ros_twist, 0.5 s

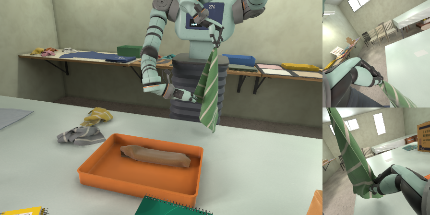R 407 16 169, -72 51 -47, 57 82 0, 0, tips 14 35 105, 19 41 105, 4 32 102. L 373 80 397, 23 17 -96, 44 -89 -5, 0, tips 12 -37 105, 18 -39 104, 4 -39 105. Base. Camera 1283 77 470, -90 -22 -37, -25 97 3

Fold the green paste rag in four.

right_twist: {linear: {x: 0.000, y: 0.000, z: 0.000}, angular: {x: 0.00, y: 0.00, z: 0.00}}
right_gripper: {position: 0.000}
right_thumb: {thumb_x: 0.000, thumb_y: 0.000, thumb_z: 0.000}
right_index: {index_x: 0.000, index_y: 0.000, index_z: 0.000}
right_middle: {middle_x: 0.000, middle_y: 0.000, middle_z: 0.000}
left_twist: {linear: {x: 0.000, y: 0.000, z: 0.000}, angular: {x: 0.00, y: 0.00, z: 0.00}}
left_gripper: {position: 0.000}
left_thumb: {thumb_x: 0.000, thumb_y: 0.000, thumb_z: 0.000}
left_index: {index_x: 0.000, index_y: 0.000, index_z: 0.000}
left_middle: {middle_x: 0.000, middle_y: 0.000, middle_z: 0.000}
cmd_vel: {linear: {x: 0.000, y: 0.000}, angular: {z: 0.000}}
